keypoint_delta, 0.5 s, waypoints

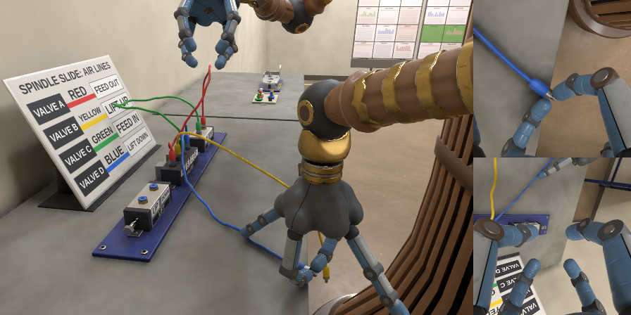R -64 84 790, -4 76 -65, -65 -51 -56, 60, tips 0 -40 179, 40 0 179, 0 40 179, -40 0 179. L 124 410 488, 0 100 0, 69 0 72, 10, tips 0 15 163, 146 0 157, 0 -15 163, -145 0 159. Base. Camera 414, 0 38 93, 100 0 0

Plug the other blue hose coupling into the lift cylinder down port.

R500500500503502503497498498t500500500i500500500m500500500r500500500 L500500500493500492507500508t500486490i492500506m500521483r506500505 B500500500
